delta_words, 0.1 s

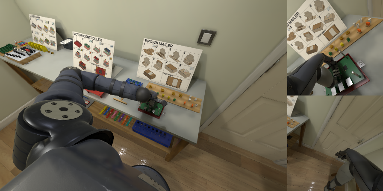R 545 290 -116, 0 100 0, 62 0 78, 96, tips 15 -12 123, 21 106 124, 4 106 125, -13 107 122, -28 104 102. L 55 581 407, 0 100 -1, -45 -1 -90, 22, tips 15 -28 124, 24 -65 125, 6 -65 125, -10 -42 56, -22 -42 51. Base. Head 38 50. Camera 622, 0 77 64, 100 0 0

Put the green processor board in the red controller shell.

R right 0 L down 10 tipaway 0 close 15t500489497i499505499m500505499r500499500l501501501 B500500500 E499500
